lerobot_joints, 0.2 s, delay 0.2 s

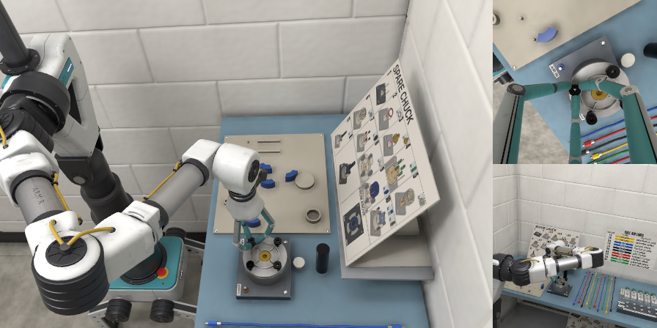R joints 104 58 -114 126 87 -75 125, 482 -238 85, 1 1 -100, 53 -85 0, 13, tips 0 -13 199, 11 7 199, -12 8 199. Torso joints 408. Base. Camera 591 -821 1073, -10 64 -76, 99 5 -9
{"j1.pos": 103.8, "j2.pos": 58.0, "j3.pos": -114.3, "j4.pos": 126.1, "j5.pos": 87.2, "j6.pos": -74.9, "j7.pos": 124.8, "grip.pos": 8, "thumb_x.pos": 0.0, "thumb_y.pos": -12.6, "thumb_z.pos": 198.7, "index_x.pos": 10.7, "index_y.pos": 6.8, "index_z.pos": 198.7, "middle_x.pos": -11.7, "middle_y.pos": 7.9, "middle_z.pos": 198.7, "t1.pos": 408.3, "forward.pos": 0.0, "left.pos": 0.0, "turn_left.pos": 0.0}

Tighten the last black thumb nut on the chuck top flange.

{"j1.pos": 103.8, "j2.pos": 57.9, "j3.pos": -114.3, "j4.pos": 126.1, "j5.pos": 87.2, "j6.pos": -75.1, "j7.pos": 124.9, "grip.pos": 12, "thumb_x.pos": 1.0, "thumb_y.pos": 7.6, "thumb_z.pos": 191.6, "index_x.pos": -23.3, "index_y.pos": -3.4, "index_z.pos": 182.7, "middle_x.pos": 12.3, "middle_y.pos": -16.9, "middle_z.pos": 184.7, "t1.pos": 408.3, "forward.pos": -0.1, "left.pos": 0.1, "turn_left.pos": 0.0}
